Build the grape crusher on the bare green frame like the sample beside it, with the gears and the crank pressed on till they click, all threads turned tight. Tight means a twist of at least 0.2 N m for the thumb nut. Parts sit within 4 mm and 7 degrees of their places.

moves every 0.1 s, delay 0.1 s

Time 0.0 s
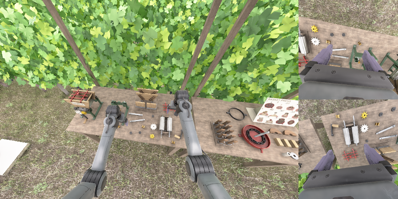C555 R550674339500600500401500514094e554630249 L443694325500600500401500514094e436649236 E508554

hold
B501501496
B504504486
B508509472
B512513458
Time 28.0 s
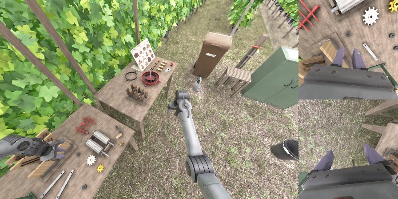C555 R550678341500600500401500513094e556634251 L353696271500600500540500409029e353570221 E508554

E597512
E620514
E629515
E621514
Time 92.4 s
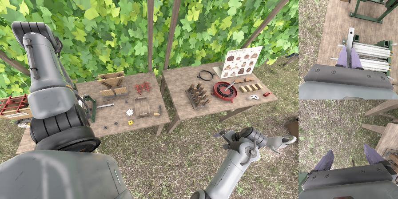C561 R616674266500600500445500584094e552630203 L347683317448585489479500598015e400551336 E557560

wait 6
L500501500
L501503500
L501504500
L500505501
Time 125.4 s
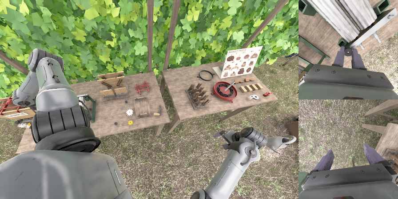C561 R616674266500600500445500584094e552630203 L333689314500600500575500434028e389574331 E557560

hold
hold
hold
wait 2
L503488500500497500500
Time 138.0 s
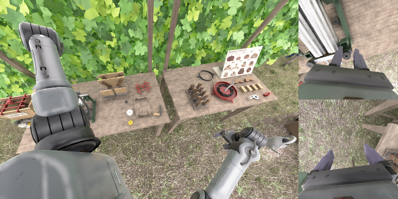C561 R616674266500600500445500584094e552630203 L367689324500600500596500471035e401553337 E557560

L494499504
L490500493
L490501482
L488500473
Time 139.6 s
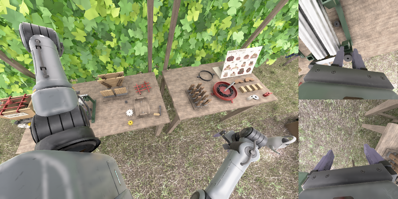C561 R616674266500600500445500584094e552630203 L366689324501600501596499471028e400554337 E557560

L489499475
L495499482
L502499494
L509500506
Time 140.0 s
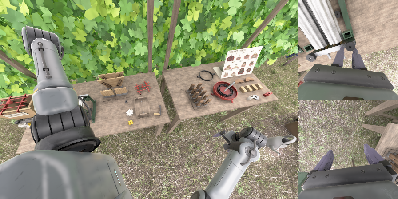C561 R616674266500600500445500584094e552630203 L363689315500600500596500471027e399556337 E557560

L511500518
L511500526
L509500525
L504501518
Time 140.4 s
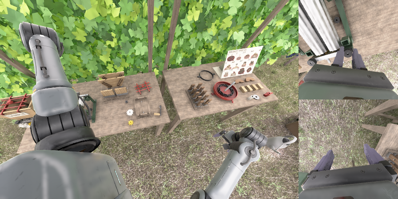C561 R616674266500600500445500584094e552630203 L366688323499600500596501471028e401553337 E557560

L497501506
L491500493
L489500482
L488500474
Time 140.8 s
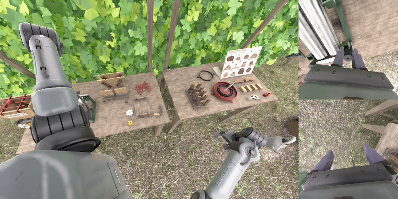C561 R616674266500600500445500584094e552630203 L366689324501600501596499471028e400554337 E557560

L490499479
L496499488
L499499495
hold
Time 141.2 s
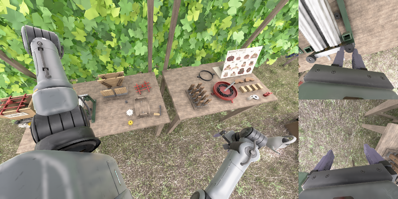C561 R616674266500600500445500584094e552630203 L364689317500600500596500471027e399556337 E557560

hold
hold
L503501501
L507501503
L509501513
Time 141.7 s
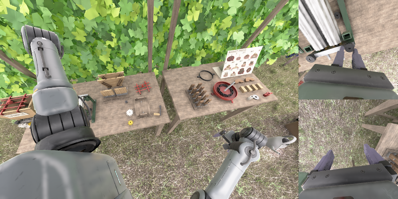C561 R616674266500600500445500584094e552630203 L364689317500600500596500471027e399556337 E557560

L511501523
L510501525
L504500518
L496500505
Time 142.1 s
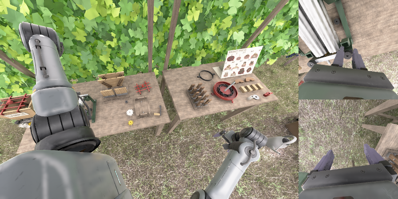C561 R616674266500600500445500584094e552630203 L366689324499600500596501471027e401553337 E557560

L490500493
L489500482
L488500474
L490500475
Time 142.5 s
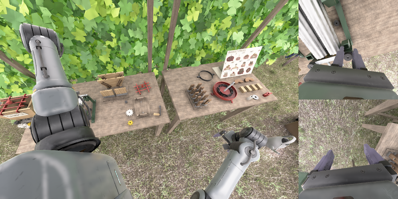C561 R617674266500600500445500584094e552630203 L365689323501600500596499472028e400555337 E557560

L495499482
L502499494
L509500507
L511500518
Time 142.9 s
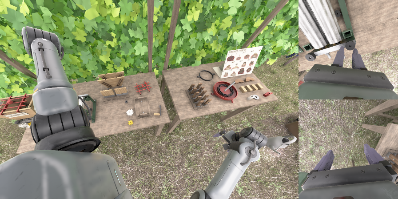C561 R616674266500600500445500584094e552630203 L364689316500600500596500471027e399556337 E557560

L512500525
L509500524
L504501519
L498501506
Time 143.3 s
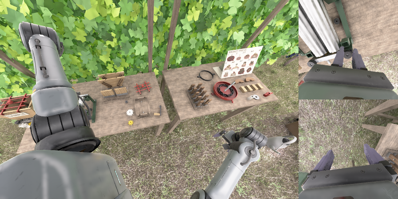C561 R616674266500600500445500584094e552630203 L366689324499600500596501471027e401553337 E557560

L491500493
L489500482
L488500474
L489499475
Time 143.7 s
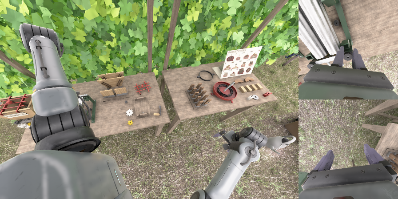C561 R617674266500600500445500584094e552630203 L365689323501600500596499472028e400555337 E557560

L494499481
L502499494
L509500507
L511500519
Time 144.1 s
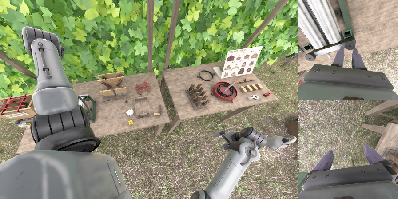C561 R616674266500600500445500584094e552630203 L364689315500600500596500471027e399556337 E557560

L511500525
L509500524
L504501518
L498501506
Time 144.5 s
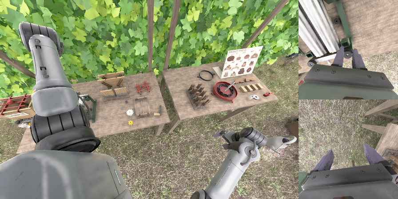C561 R616674266500600500445500584094e552630203 L366689324499600500596501471027e401553337 E557560

L491500494
L492500488
L493500485
L495499489
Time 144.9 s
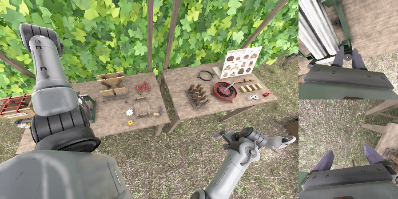C561 R616674266500600500445500584094e552630203 L366689324501600500596499471028e400554337 E557560

L498499495500500501492
L499499498
hold
hold
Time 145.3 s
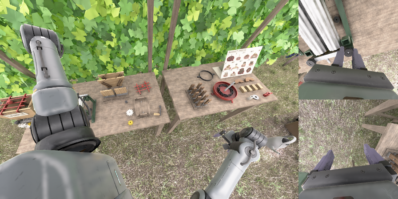C561 R616674266500600500445500584094e552630203 L365689321500600500596500472026e400555337 E557560

L499500500500502500500
L499500500500513500500
L499500500500525501490
L499500500500530501500
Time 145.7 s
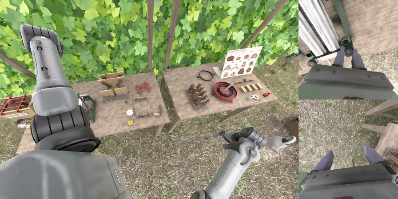C561 R616674266500600500445500584094e552630203 L365689321501600500593500464025e400555337 E557560

L499500500500530501500
L499500500500526501500
L499499500500521501500
L499499500500512501500
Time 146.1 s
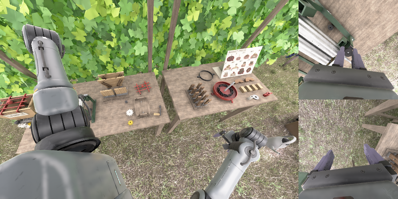C561 R616674266500600500445500584094e552630203 L365689321501600500570500428025e400555337 E557560

hold
hold
L499499500500500500500
hold
L499499500500508500500
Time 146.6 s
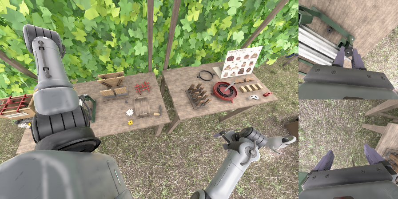C561 R616674266500600500445500584094e552630203 L365689321500600500561500421025e401556338 E557560

L499499500500522500500
L499499500500531500500
L499499500500534500500
L499499500500534500500
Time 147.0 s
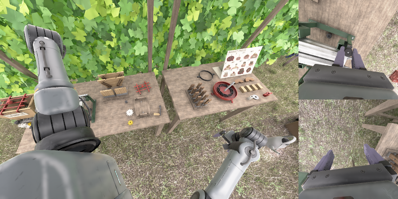C561 R616674266500600500445500584094e552630203 L365689321500600500531500405025e401556338 E557560

L499499500500534500500
L499499500500534500500
L499499500500534500500
L499499500500534500500
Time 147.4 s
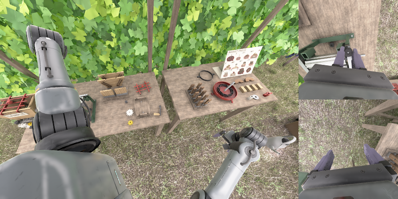C561 R616674266500600500445500584094e552630203 L365689321500600500480500402025e402556338 E557560

L499499501500534500500
L499499501500527500500
L499499501500513500500
hold
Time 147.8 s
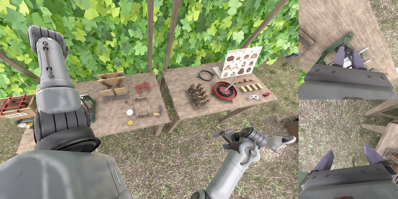C561 R616674266500600500445500584094e552630203 L365689321500600500442500419025e402557339 E557560

hold
L499499501500501500510
L499499501500501500507
hold
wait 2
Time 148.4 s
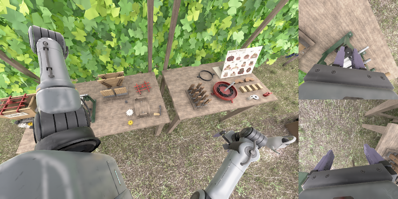C561 R616674266500600500445500584094e552630203 L365689321501600500441500420025e402557339 E557560

hold
L501501499500496500500
L501501500500478500500
L500500500500459500500
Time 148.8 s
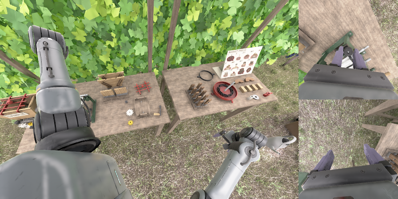C561 R616674266500600500445500584094e552630203 L365689321500600500442500418032e403557339 E557560

L500500500500450500500
L500500500500448500500
L500500500500448500500
L500500500500449500500
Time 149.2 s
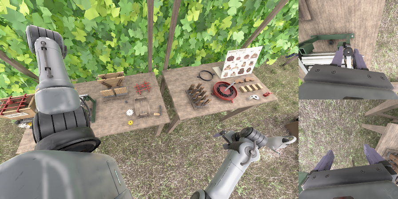C561 R616674266500600500445500584094e552630203 L365689321500600500508500400032e402556338 E557560

L500500500500448500500
L501500500500451500487
L500500500500470500500
L500500500500490500500
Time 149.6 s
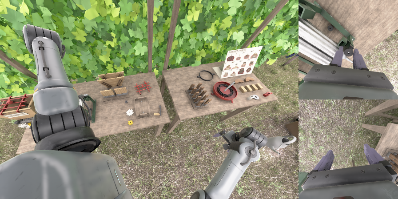C561 R616674266500600500445500584094e552630203 L365689321500600500569500427032e400555337 E557560

hold
hold
hold
hold
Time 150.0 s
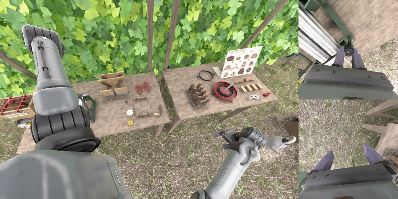C561 R616674266500600500445500584094e552630203 L365689321501600500580500441025e400555337 E557560

hold
L499500500500514501490
L499500500500528501500
L499500500500534500500
L499500500500532500500
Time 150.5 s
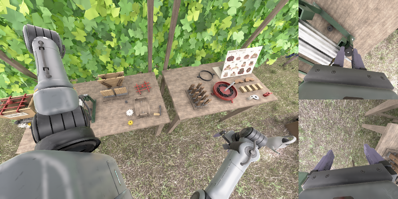C561 R616674266500600500445500584094e552630203 L365689321500600500563500422025e401556338 E557560

L499500500500521500500
hold
hold
L500500501500502500510
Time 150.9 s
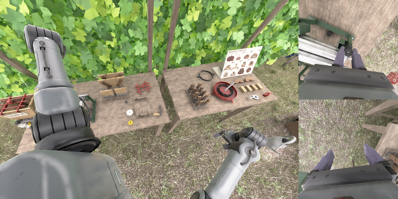C561 R616674266500600500445500584094e552630203 L365689321500600500543500410025e401556338 E557560

L500500501500502500507
hold
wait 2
L500500500
hold
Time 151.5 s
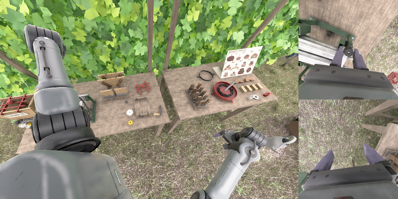C561 R616674266500600500445500584094e552630203 L365689321500600500542500409032e401556338 E557560

hold
L506494503500499500500
L513490507
L525495516500497500503
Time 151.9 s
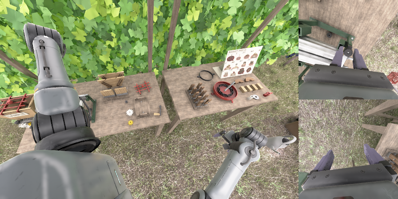C561 R616674266500600500445500584094e552630203 L366687322500600500543500410032e402555338 E557560

L537504522500496500504
L543509526500495500500
L542510526500495500506
L541513526500495501500
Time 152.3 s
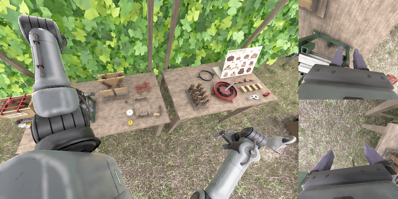C561 R616674266500600500445500584094e552630203 L380689330501600500547500412033e406549339 E557560

L541517525500495500500
L540521525500495500500
L538523524500495500504
L538524523500495500500
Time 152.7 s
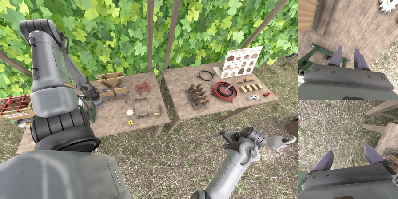C561 R616674266500600500445500584094e552630203 L400697343500600500555500416042e405551339 E557560

L539524523500495500500
L539522524500496500500
L539521525500496500504
L540520525500495500500
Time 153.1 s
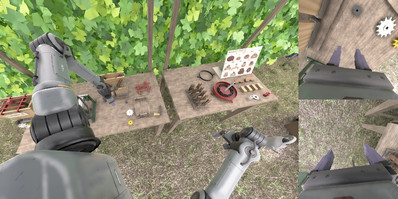C561 R616674266500600500445500584094e552630203 L415706352500600500560500420042e401563339 E557560

L540519524501495501500
L539517524501495501500
L536517523500496500500
L526517516500497500500
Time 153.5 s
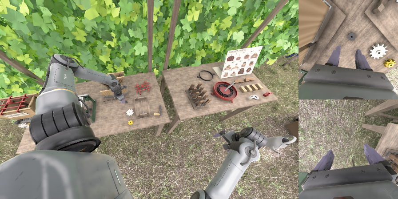C561 R616674266500600500445500584094e552630203 L432715363500600500566500425046e398584336 E557560

L514516507
L505510502
hold
hold
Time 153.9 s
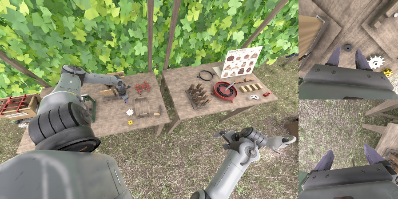C561 R616674266500600500445500584094e552630203 L440721368500600500568500426046e402597334 E557560

hold
hold
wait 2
L499508500
L499516500500500500490
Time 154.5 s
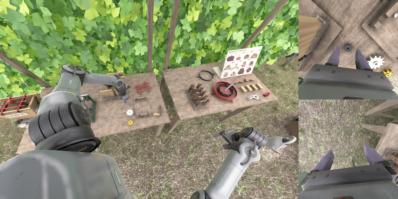C561 R616674266500600500445500584094e552630203 L440721368500600500568500426046e401597334 E557560

L500518499
L500514500
L500508501500500500500
hold
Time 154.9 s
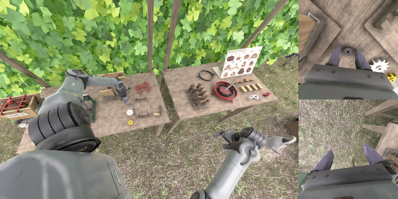C561 R616674266500600500445500584094e552630203 L439728368500600500568500426038e403603332 E557560

hold
L499500500500500500464
hold
hold
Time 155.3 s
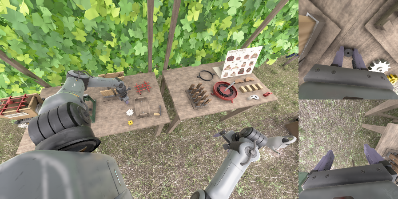C561 R616674266500600500445500584094e552630203 L440728368500600500568500426025e404604332 E557560

L500500500
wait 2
L500487500
L500473500
L500461501
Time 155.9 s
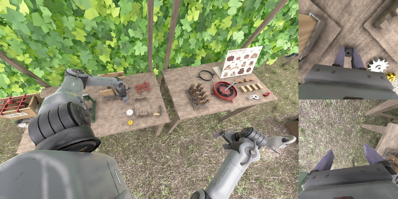C561 R616674266500600500445500584094e552630203 L439724368500600500568500426024e403602333 E557560

L500454500
L500451500
L500451500
L500452500
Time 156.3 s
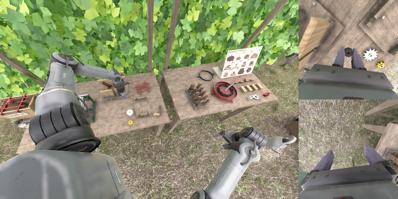C561 R616674266500600500445500584094e552630203 L439704368500600500568500426024e399582337 E557560

L500452500
L500451500
L500451500e504451495
L500451500
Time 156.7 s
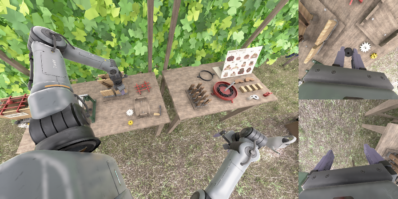C561 R616674266500600500445500584094e552630203 L439686368500600500568500426024e401558338 E557560

L500452500
L500452500
L500453500
L500461500
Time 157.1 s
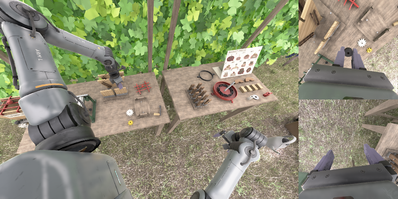C561 R616674266500600500445500584094e552630203 L439662368500600500568500427024e402539333 E557560

L500472500
L500485500
hold
hold
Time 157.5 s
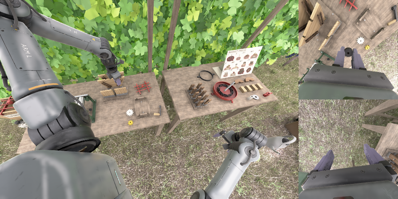C561 R616674266500600500445500584094e552630203 L439651368500600500568500426024e402529328 E557560

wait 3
R500503500e500504500 L500503500e500504500
R500509500e500509500 L500509500e500510500
R500515500e500516500 L500515500e500516500
R500520500e500520500 L500520500e500520500
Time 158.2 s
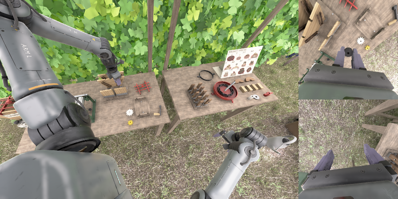C561 R616675266500600500445500584094e552630203 L439652368500600500568500426024e402530328 E557560

R500525500e500522500 L500525500e500524502
R500526500e500521499 L500526500e500524502
R500523500e500521500 L500523500e500522501
R500520500e500521500 L500520500e500520500
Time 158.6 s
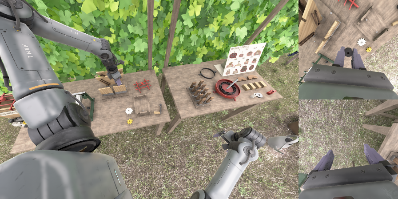C560 R619673267500600500446500584094e553628205 L443651372500600500567500425024e406528333 E557560

R500520500e500521500 L500520500e500520500
R500521500e500521500 L500521499e500521500
R500520500e500521500 L500521499e500521500
R500520500e500521500 L500520500e500520500
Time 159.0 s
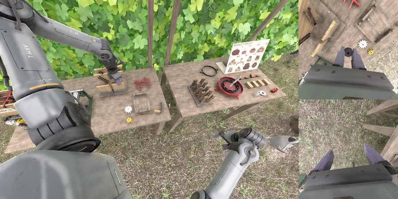C560 R611674270500600500446500584094e546628208 L436651374500600500567500426024e398529335 E557560

R500521500e500520500 L500520501e500521500
R500520500e500520500 L500520500e500520500
R500520500e500520500 L500520500e500520500
R500520500e500520500 L500520500e500520500
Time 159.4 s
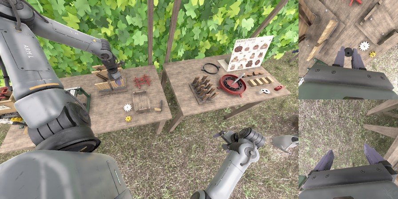C561 R618675268500600500446500584094e553630206 L442653371500600500567500426024e405530333 E557560

R500519500e500520500 L500519500e500520500
R500516500e500520500 L500516500e500517498
R500511500e500518501 L500512500e500513497
R500505500
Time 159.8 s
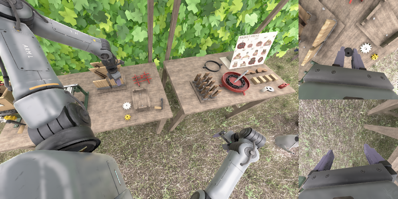C560 R622677270500600500446500584094e557632208 L446654374500600500567500426024e409532335 E557560

hold
hold
hold
hold
